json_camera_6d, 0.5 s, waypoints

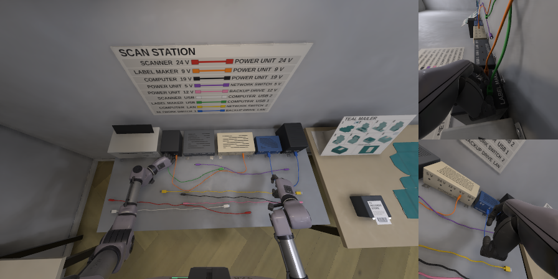R 334 245 731, 2 32 95, 19 -93 31, 13, tips 16 27 108, 23 66 110, 5 44 74, -11 40 66, -27 38 59. L -270 109 931, -2 -52 86, -98 18 9, 9, tips 16 -29 108, 22 -60 109, 5 -45 62, -12 -43 56, -28 -40 51. Base. Head 0 66. Camera 934, 0 -41 -91
{"right": {"position": [0.334, 0.245, 0.731], "rotation": [-0.981, -0.177, 0.079, 0.193, -0.931, 0.309], "gripper": 0.013, "thumb": [0.016, 0.027, 0.108], "index": [0.023, 0.066, 0.110], "middle": [0.005, 0.044, 0.074], "ring": [-0.011, 0.040, 0.066], "little": [-0.027, 0.038, 0.059]}, "left": {"position": [-0.270, 0.109, 0.931], "rotation": [0.196, 0.838, 0.509, -0.980, 0.176, 0.088], "gripper": 0.009, "thumb": [0.016, -0.029, 0.108], "index": [0.022, -0.060, 0.109], "middle": [0.005, -0.045, 0.062], "ring": [-0.012, -0.043, 0.056], "little": [-0.028, -0.040, 0.051]}, "base": [0.000, 0.000, 0.000], "head": [-0.002, 1.152]}

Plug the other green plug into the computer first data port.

{"right": {"position": [0.334, 0.245, 0.731], "rotation": [-0.981, -0.177, 0.080, 0.193, -0.931, 0.309], "gripper": 0.013, "thumb": [0.016, 0.027, 0.108], "index": [0.023, 0.066, 0.110], "middle": [0.005, 0.044, 0.074], "ring": [-0.011, 0.040, 0.066], "little": [-0.027, 0.038, 0.059]}, "left": {"position": [-0.269, 0.122, 0.880], "rotation": [0.197, 0.838, 0.509, -0.980, 0.177, 0.088], "gripper": 0.010, "thumb": [0.016, -0.029, 0.108], "index": [0.022, -0.062, 0.109], "middle": [0.005, -0.045, 0.068], "ring": [-0.012, -0.042, 0.060], "little": [-0.027, -0.038, 0.056]}, "base": [0.000, 0.000, 0.000], "head": [-0.001, 1.152]}
